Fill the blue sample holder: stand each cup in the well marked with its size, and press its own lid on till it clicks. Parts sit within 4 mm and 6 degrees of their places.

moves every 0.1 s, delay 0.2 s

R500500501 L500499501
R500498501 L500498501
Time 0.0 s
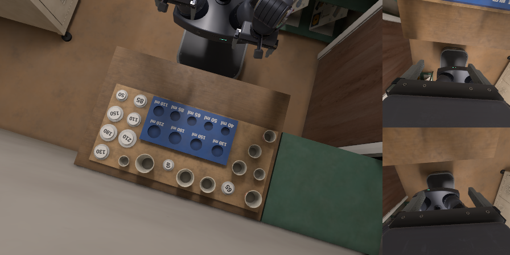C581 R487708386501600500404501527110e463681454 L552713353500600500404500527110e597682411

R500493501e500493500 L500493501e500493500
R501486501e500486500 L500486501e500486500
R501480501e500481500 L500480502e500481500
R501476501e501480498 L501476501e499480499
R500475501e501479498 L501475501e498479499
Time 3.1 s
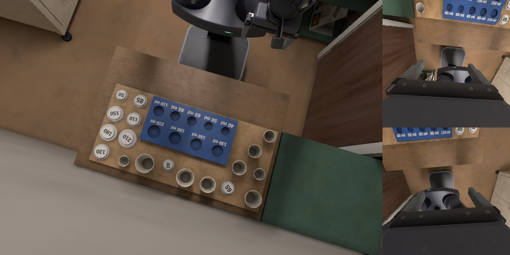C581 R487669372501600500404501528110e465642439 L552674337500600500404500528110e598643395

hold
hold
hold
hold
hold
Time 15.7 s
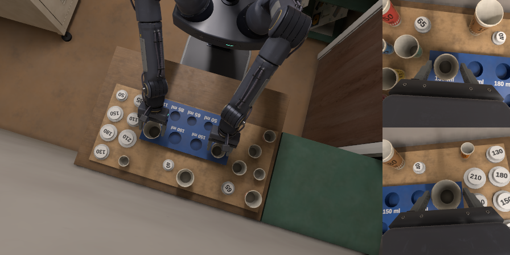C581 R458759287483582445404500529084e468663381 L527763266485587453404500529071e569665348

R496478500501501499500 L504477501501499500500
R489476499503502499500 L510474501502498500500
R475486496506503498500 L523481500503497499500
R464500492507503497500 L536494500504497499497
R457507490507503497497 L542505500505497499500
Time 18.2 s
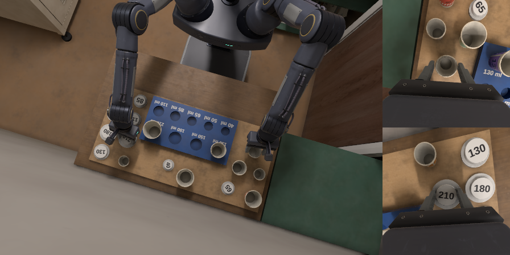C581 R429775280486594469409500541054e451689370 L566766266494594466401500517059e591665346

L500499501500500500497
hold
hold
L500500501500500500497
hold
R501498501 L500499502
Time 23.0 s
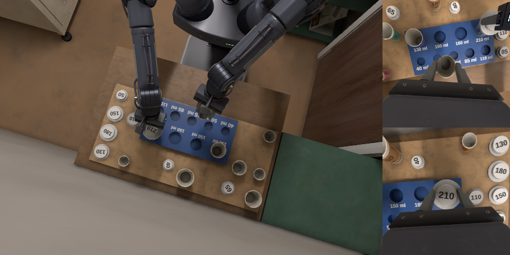C581 R459756287489593465404500529057e461669378 L512739301481594471415499553046e576651364

hold
R500502502 L495502500500500499500
R498487500502500499497 L490505501
R491481491498500500500 L485508503
R484482484495500501500 L482510506500500500500
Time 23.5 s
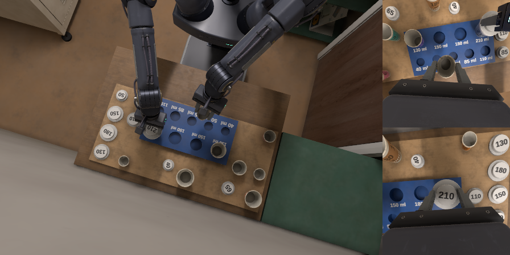C581 R459755287490594467404500529058e461669378 L510740300482594471415500553046e575651363

R476496477494500502500 L478514506
R470507471492500503500 L475517504
R469514469491500503500 L474517504
R470515470490500503500 L474517505
R471516470490500503500 L474517505
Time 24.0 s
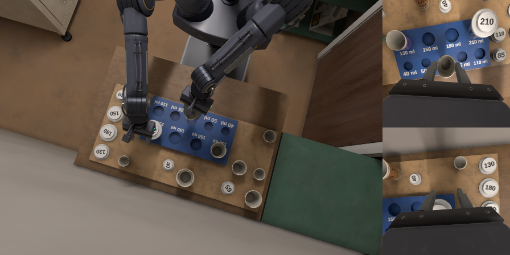C581 R447752275487590458404500529054e458674375 L498747302482594471415500553046e566655361

R472516471491500503500 L474516505
R475514474492500503500 L477514504
R480510480493500502500 L482512503
R487507486495500501500 L488508503
R493504492497500501500 L494504502
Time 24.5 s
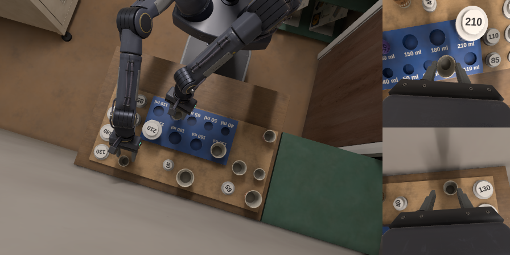C581 R431761259483581444404500529054e454691367 L484756304482594471415500553046e553662359

R497501497
L500500501
R501499500
hold
hold
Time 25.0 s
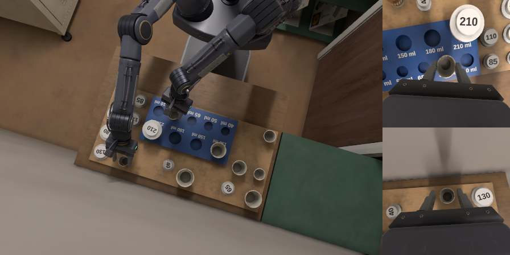C581 R428763256482579441404500529054e453697365 L481758304482594471415500553046e550664359

hold
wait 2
L502500502
hold
hold
L501499501
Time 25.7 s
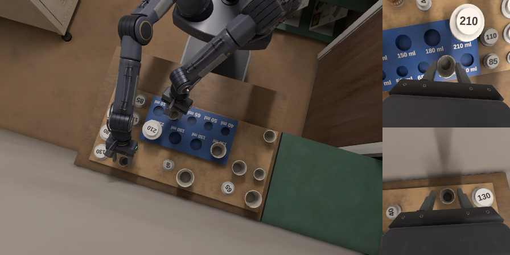C581 R428763255482579441404500529054e453697365 L481758305482594471415500553046e550664359

hold
R501500501500500500497
R501508500499500500496
R500517500499500501500 L501500501
R500518501500500501497 L501506501
R501512501 L502512501
R501505501500500500497 L502514501
L501513501
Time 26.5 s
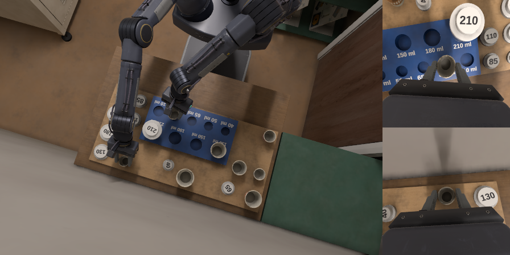C581 R428769255482579441404500529047e453700364 L481759305482594471415500553046e549664359

L501511500
R501500501500500500497 L501507500500500500517
L501503501
hold
R501500501500500500497
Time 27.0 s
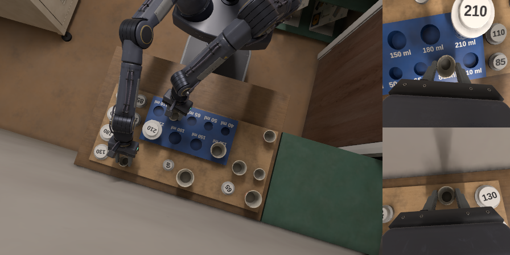C581 R428770255482579441404500529043e453701364 L482766305482594471415500553046e547667357

hold
hold
R502500501500500500497 L501498500
L501491500
R502498501 L502483500500500500514
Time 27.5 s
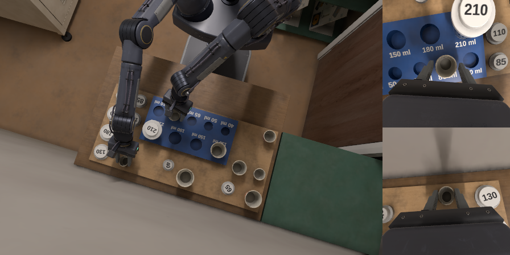C581 R428770255482579441404500529041e453701364 L481766305482594471415500553063e547667357

R502492501 L506475495499499501500
R505484502 L512471488498498501500
R516478505500499500497 L522479477497496502500
R528478509500498500496e505473508 L531489467497495502500
R541483513500497500508e510468509 L536497462496495502500
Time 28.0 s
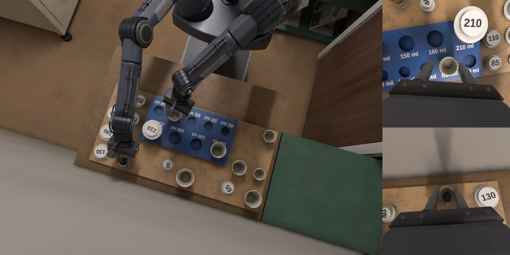C581 R428768255482579441404500529039e454699364 L484756302482594470414500552071e551663359

R549487515500497500508e517467508 L536499461496496502500
R553490516500496501500 L537500461496496502500
R552494516500496500500 L535500462496495502500
R552496516500497500500 L535501462495495502500
R552497516500497500500 L535500461495495502500e518510484
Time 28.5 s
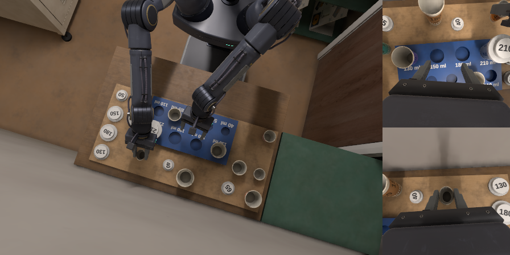C581 R450759261485578440403500524037e461681369 L502754282481591462410500544077e562663353

R553498516500496500500 L536499461496495502500
R551498516500496500500 L535500462496495502500
R552499516501496500500 L534500462495495502500
R552500517501496500500 L535500462495495501500
R553500517500496500500 L536501462495495501500
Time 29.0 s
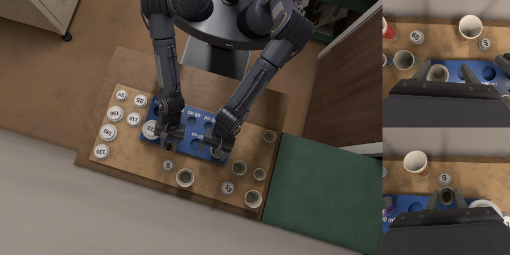C581 R479758270489578439402500517037e478670372 L521755260482587454406500535077e571667345

R552500516500497500500 L535500462495495501500
R552500516500497500500 L535500462496495501500
R552501517500496500500 L535500462496495501500
R551502516500496500500 L535500462495495502500
R551502516500496500500e529501505 L534499462495495501500
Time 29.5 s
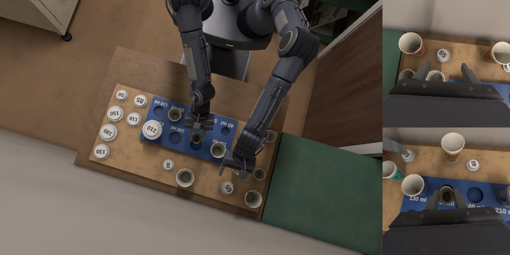C581 R508759278493579439401500511037e497665375 L541755238485582445404500526077e579676337

R545503514500497500500e524502504 L531500467496496501500
R536504512500498500500 L524499474496496501500
R523503509500498500500 L516499483497497500500
R513503506 L508498491
R505502503 L504499496499499500500
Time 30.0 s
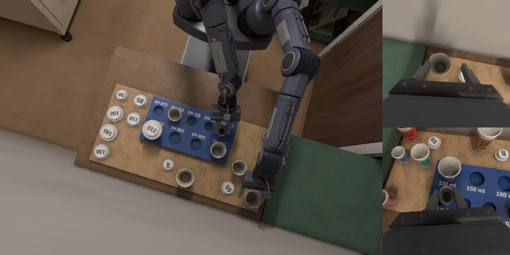C581 R533760285497579438400499505037e512665379 L558756219488578438402499518077e585690329

L502499499
R500499501
hold
R500500502
hold
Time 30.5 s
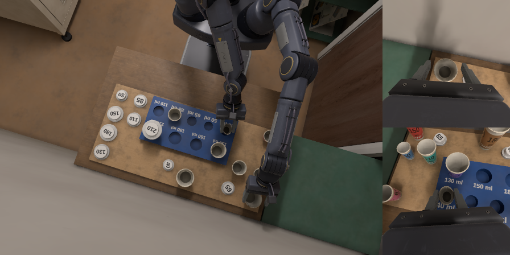C581 R537761287497579438400499503037e515665379 L561756216489577437401500516077e585693328

hold
R499499501
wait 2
R498499501 L498498502
hold
R498499501 L498498502
hold
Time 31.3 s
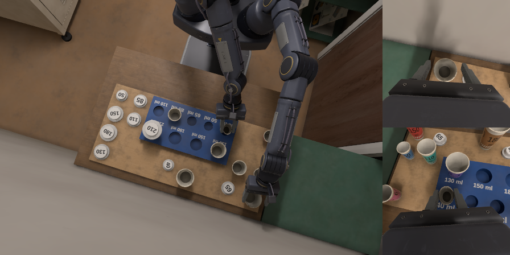C581 R536762287497579438400499504037e515665379 L560756216489577437401500517077e585693328

hold
hold
L501509502499500500497
R499500502500500499500 L501519503
R499505501 L501520503
R499511500 L500512502
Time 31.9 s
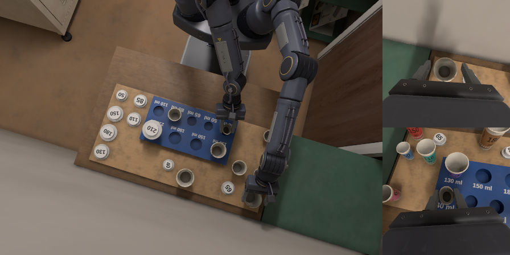C581 R536762287498579438400500503037e515665379 L561759216489576436401500516077e585693328

R499513500 L499506501
R499512501 L499501501500500499497
R499510501
R499507501500500500516 L499498502500500500497
hold
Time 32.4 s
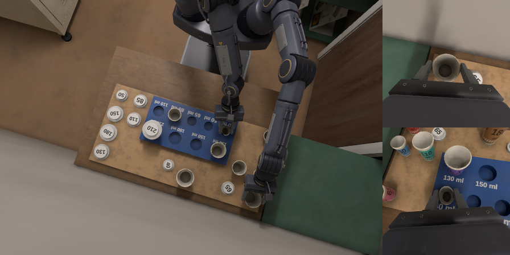C581 R536768286498579438400500503037e517668377 L561764217490577436401500516071e584695327

L500498502500500500497
hold
hold
L499499501499500500497
R500498502 L499498501
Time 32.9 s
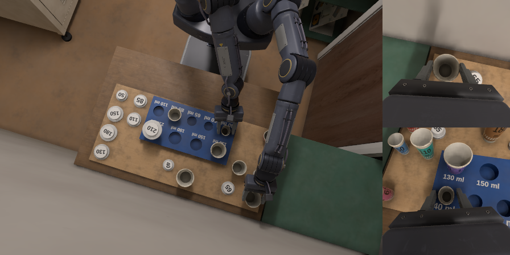C581 R536769286498579439400500504053e518669377 L561764217490577437401500516066e585695327

R500491502 L499493502
R499483502500500500503 L499485503500500500497
R494473503 L495477506500501500500
R489467505501501500500 L489473511500502500500
R476467510503503500500 L482473519500503500497
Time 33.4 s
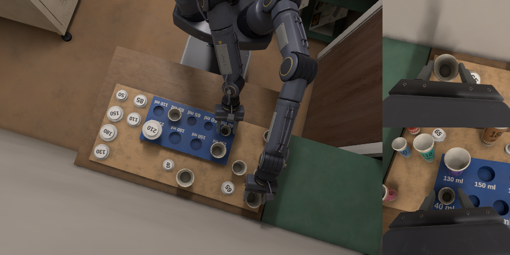C581 R536764286498579439400500503056e516667378 L560760217489576436401500517062e585693328

R463473515504504500500 L476475525500503500500
R455482518505504499500 L471478529500503500500
R452493519505503499500 L470483530500504500497
R450501519504503500500 L470486531501504500500
R452505519504504500500 L470487531501503500500
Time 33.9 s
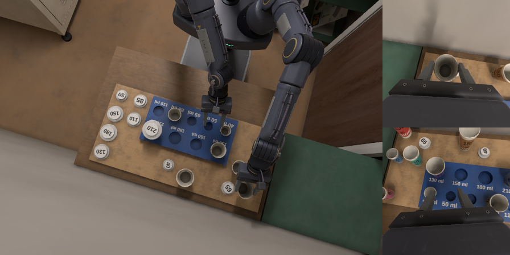C581 R518751293495583444400500509056e500657384 L549747229486576437402500522059e582678335

R451507520505504499500 L469489532500503500500
R451507520505504499500 L468491532500504500497
R451507519504504500500 L468492532500504500496
R452508519504504500500 L469493532500504500508
R451508520504504499500 L469495533500504500508e488489515
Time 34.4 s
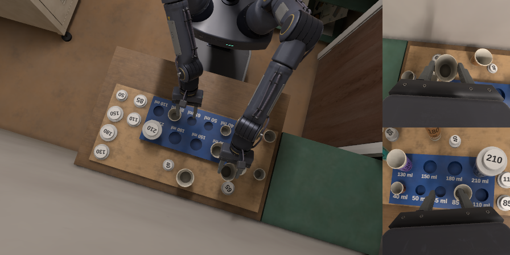C581 R491754303493587452401501516056e483652390 L532741245481576438404500529057e577666345

R452507519504503499500 L469497532500504499500e488491514
R451508520505503499500 L468500532500504500500
R452509519505504499500 L469505531500503500508
R452511519504504499500 L471513530500503500500
R455512518504504499500 L475520527500504500500
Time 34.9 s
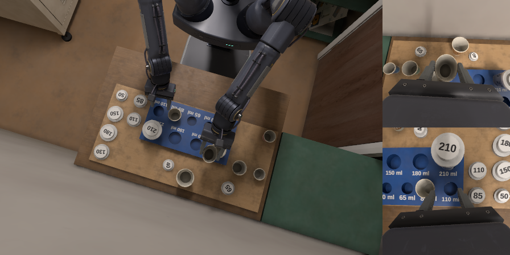C581 R464759313491591460403501523056e467653395 L514740262477576439407500536056e569659354

R461513516504503499500 L483524519500504500500
R471514512503502500500 L490524511
R482513508502502500500 L495520506501502500500
R492510504 L499512503
R498505502 L501505501
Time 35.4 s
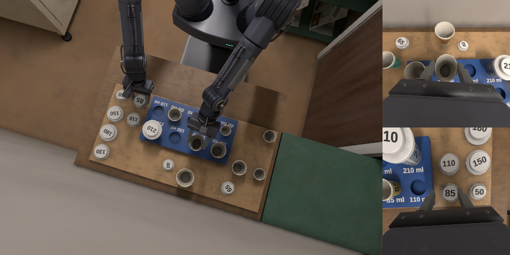C581 R443766321491594466404500528056e455657398 L504752273474576441409501541055e558660358

R500502502
hold
hold
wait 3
R503499500 L503500500
hold
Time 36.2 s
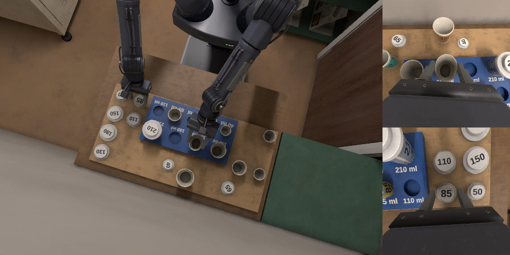C581 R442769322490594467404500529056e453658397 L503754273474577442409500542055e557661357

hold
hold
R501507500501501500497
R501514500
R501513500 L501501499
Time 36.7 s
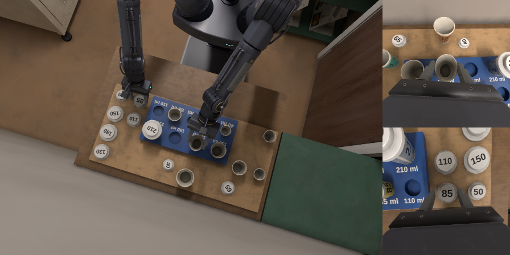C581 R442769322490594467404500529056e454658397 L504754273474577442409500542055e557661357

R501508501500500500497 L501503498
R501504501e497504497 L501506499
R500501501500500500497e497503499 L501509500
Re498501500 L501512501
R501499501500500501497 L501512501
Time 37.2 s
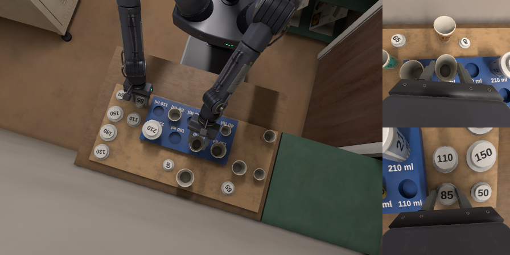C581 R443775322490594468404500530047e453661393 L504757272474577442409500542055e557662356

L500510501
L501507501500500500520
L501503501
L501501501
hold
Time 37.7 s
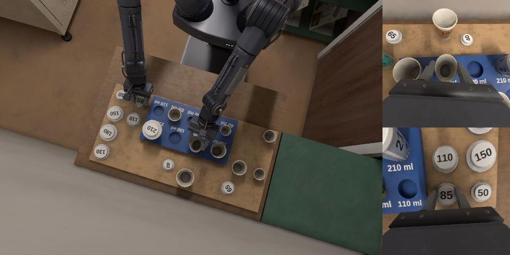C581 R443775322490594468404500530046e454661393 L504762272474577442409500542055e553665355

hold
hold
R501498500 L500498501
R501493500 L501492501
R501487500 L501484501500500501497
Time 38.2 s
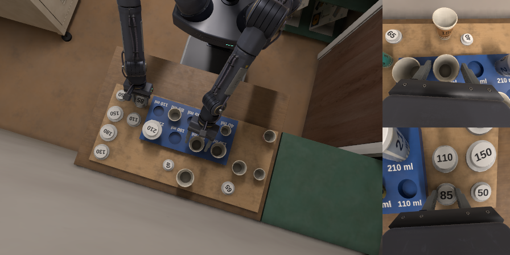C581 R443775322490594468404500530046e454661393 L504762272474577442409500542075e553665355

R505479499499499500500 L504475500501499500500
R511475496 L509471497503499498500
R520475492500498500500 L521479490505498498497
R528477488501497500500 L534492482507497497500
R532481485500497500500 L540500478508497497500
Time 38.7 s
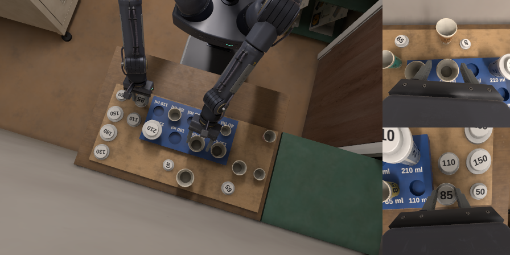C581 R446766320490594467404500528046e455657397 L507752271475579444409500541069e560661355

R535484485500497500500 L542502478508497497500
R535488485500497500500 L541504479508497497500
R536490484500497500500 L541504479508497497500
R536492485500497500500 L541505479507497497500
R536493485500497500500 L540505479507496497500
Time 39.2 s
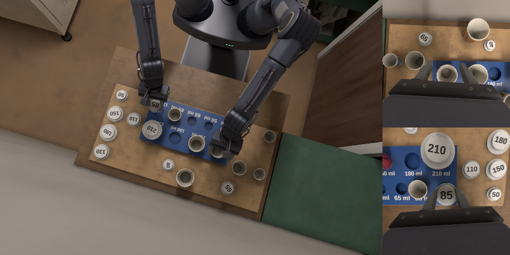C581 R464757312492594467403500523046e462655395 L528753259483588455406500535069e575666346

R531495487499497500500 L534506482507497498500
R525498490499497500500 L527506486505498499500
R516500494 L518507492503498499500
R508502497 L508506497502499499500
R503502499 L503503499
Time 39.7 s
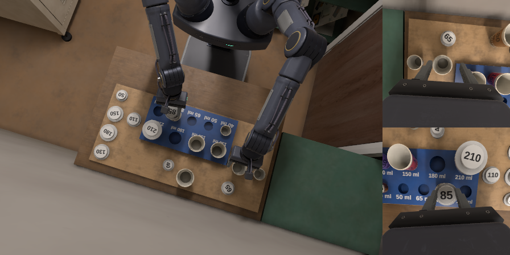C581 R480755304494594466402500517046e470656389 L547756249489593465405500530069e583675338

R502501500500499500500 L501500500
hold
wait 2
L500500501
hold
R499499501
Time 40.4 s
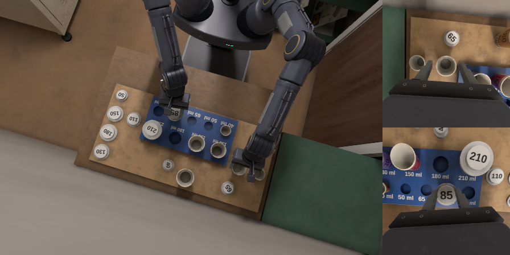C581 R482756304494594466401500516046e471657387 L548758248489594467404500530069e583677336

hold
R499499502
hold
hold
L500500503501500499500
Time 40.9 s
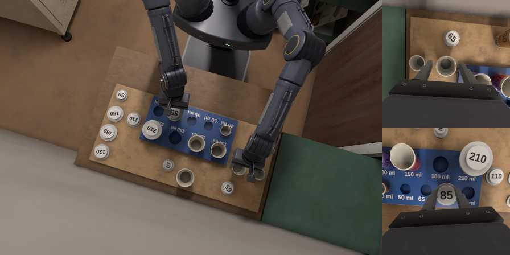C581 R482756304494594466401500516046e471657388 L548758248489594466404500530069e583677336

L500503504501499499497
L499510503
R500501501 L500516502500500500500
R500507501 L501515502
R500513502 L500512501500500500497
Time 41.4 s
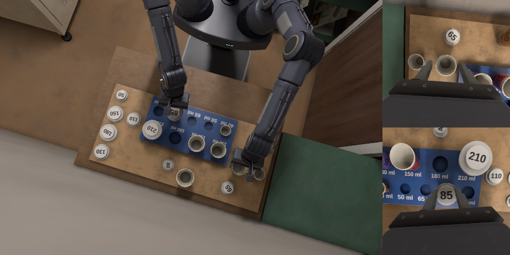C581 R481755304494594466401500516046e471657388 L548760249491594467404500529069e582677336

R500512502 L500506501
R500509501500500499505e496506494 L500501501500500500497
R500509502e496506494
R500510502e499505494 L500499501500500500497
R500514502 L500499501
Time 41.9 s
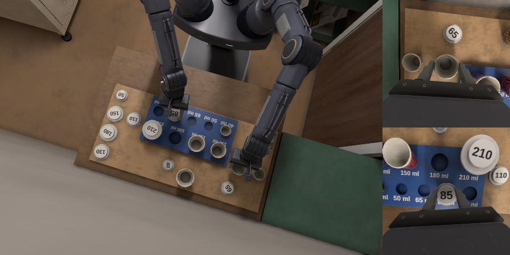C581 R482761304495594467401500516046e471658385 L548766249491594468404500529061e582680335

R500516502
R500516503 L500500500500500500497
R500514503 L500499500
R500501503 L499492500
R498486501502500500510 L499482501500501500497
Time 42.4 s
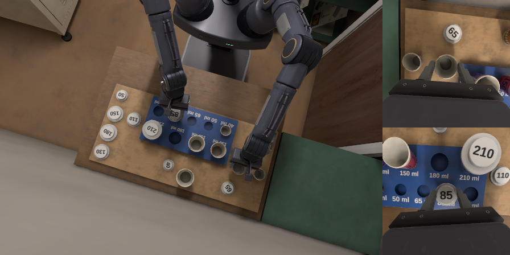C581 R482762304495593465401500516051e471659384 L548765249491594468404500529057e582680334

R493475497500501500500 L497470503500502500500
R487471495498502500500 L494461506499504500500
R477478492497502501500 L485459513500506500497
R468485486496503501500 L476462519500507500500
R462491483496503501500 L465471525500508500500
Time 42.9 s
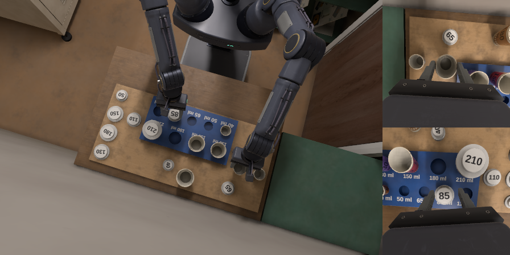C581 R479754302494594466402500518061e469657388 L547754249489594468405500532054e583675337

R461494482496503501500 L459483530500508500500
R462497483495503501500 L457492532500508500497
R462499483495504501500 L456494533500509500500
R463500483496504501500 L457496533500508500500e487495507
R463501483496503501500 L456496533500508500500
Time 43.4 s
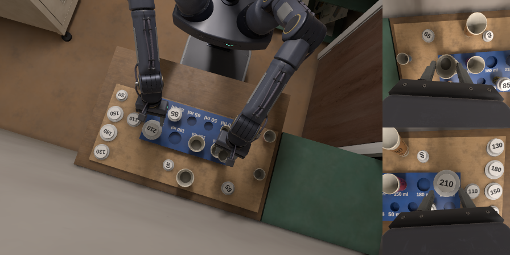C581 R459749293490591459403500523061e462660387 L528741263485594470411500546052e578666345

R463502483495503501500 L457496533501508500500
R462503483495503501500 L455496534501509500497
R462504483496503502500 L457497533500508500496
R462505483496504502500 L456496533500508501508
R464506484495504502500 L457496533500508501508
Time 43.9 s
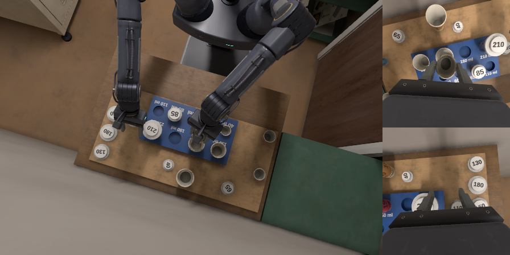C581 R438750283486587453404501529061e455668383 L504739280481594473419500559050e570663350

R463507483495503502500 L457497534500509500500
R464509483496503501500 L458501532500508500500
R465512484496504501500 L458506532500508501508
R467515485496504502500 L461515530500508501500
R470518486496503502500 L466524527500508500500
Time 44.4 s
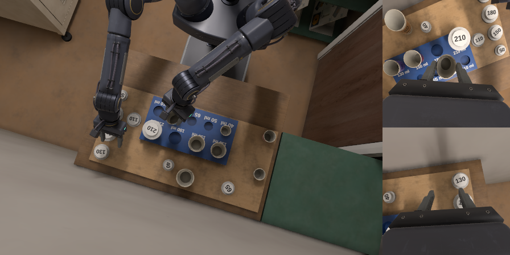C581 R417754274481583448406500535061e448681376 L480738298476594476429500571049e557664354

R476521489496503502500 L475530520500507500500
R484521493496502502500 L486531512500506500500
R493515497497502502500 L496524505500504500500
R499508499 L500514502500502501500
R502504501 L501506501
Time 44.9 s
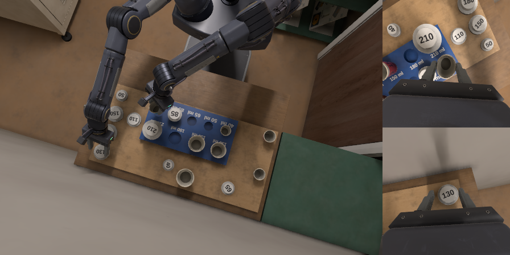C581 R402765267475579444409500541061e444697371 L463752310474594480440500580048e546671355

R501501501 L501502501500501500500
L501500501
hold
hold
hold
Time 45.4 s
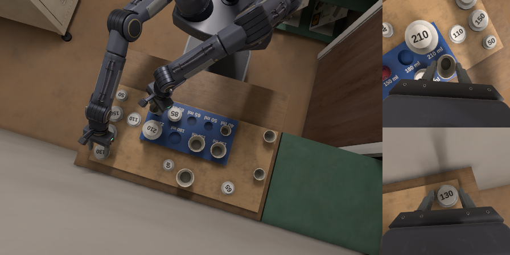C581 R401768266474578443409500542061e444699370 L463756311473594481442500581049e545672354

hold
R503498501
hold
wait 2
R501506500499500500497
R501513500499500500496 L502500501
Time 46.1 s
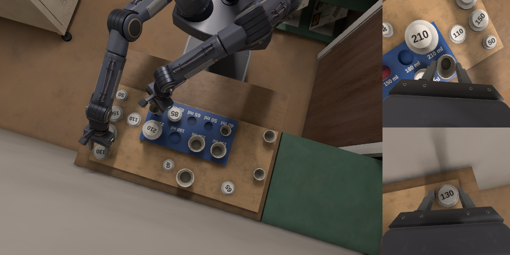C581 R402768266474578443409500542061e444699370 L463756311473594480442500581049e545672354

R502513500 L502506500
R502508501500500501497 L503512500
R501504501 L503514501
R501500501500500500497 L502513501
L501510500
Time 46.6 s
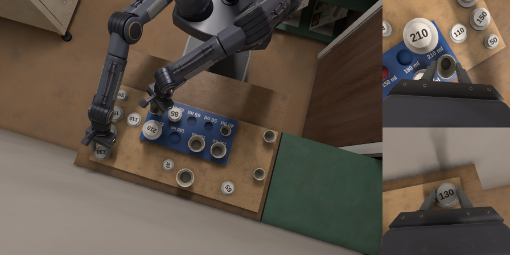C581 R402773266474578442409500541054e444701369 L463759311473594481442500581049e545673353

L501507501500500500519
L501503501
hold
hold
hold
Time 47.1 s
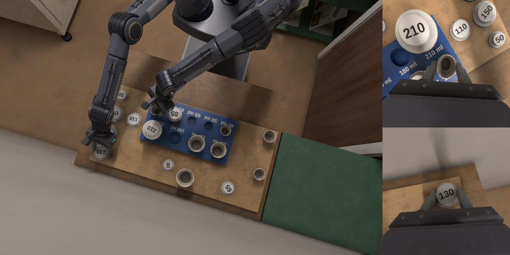C581 R402774266474578443409500541053e444702369 L463764311473594481442500581049e544675352

hold
R501497501 L501498501
R502491501 L501492501
R504483501 L503483499500500500497
R511475501500499500500 L510476495500498500500
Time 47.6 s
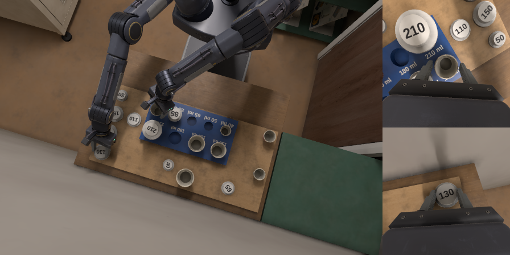C581 R402773266474578443409500541053e444702369 L463764311473594481442500581068e544675352

R520470501500498500500 L519474489500496500500
R533471501500497500500 L530478482500493501500
R544473500500496500500 L539483476500492501497
R549478500500495500500 L544489473500491500500
R551482501500495500500e518477503 L545494472500491499497e526494492
